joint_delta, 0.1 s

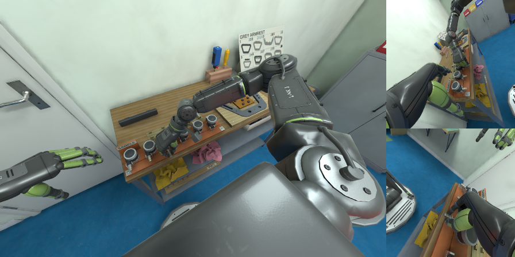R joints 92 46 -115 116 100 -35 -29, 361 -77 44, -3 -1 -100, 2 100 -1, 0, tips 15 35 124, 16 56 126, 6 45 63, -10 42 56, -22 41 51. L joints 54 84 -52 134 114 -44 -31, 335 170 196, 10 -29 -95, -33 89 -31, 96, tips 15 12 123, 21 -106 124, 4 -106 125, -13 -107 122, -28 -104 102. Torso joints 411. Base. Head -30 52. Camera 87 -37 553, 53 -31 -79, -50 -87 0

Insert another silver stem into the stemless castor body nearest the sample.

R496497507487512494485501t501511496i502488496m500500500r500500500l500500500 B500500500
